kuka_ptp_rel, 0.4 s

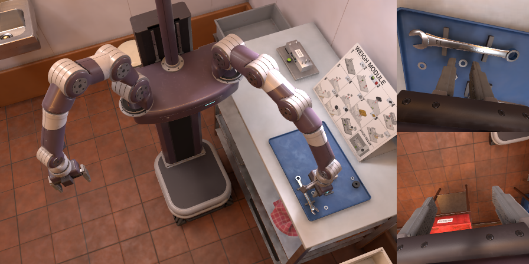R joints 60 14 36 97 0 32 -60, 239 -499 243, 0 0 -100, 0 100 0, 94. L joints 20 80 12 48 0 42 67, 545 366 35, -1 -1 -100, -100 5 1, 26. Torso joints 888. Base. Camera 909 -224 1496, -48 15 -87, 37 93 -4

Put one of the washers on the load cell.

L: PTP_REL {A1 0.14, A2 3.61, A3 -0.95, A4 -2.86, A5 -0.04, A6 0.30, A7 -0.10}
L: GRIP(22.8)
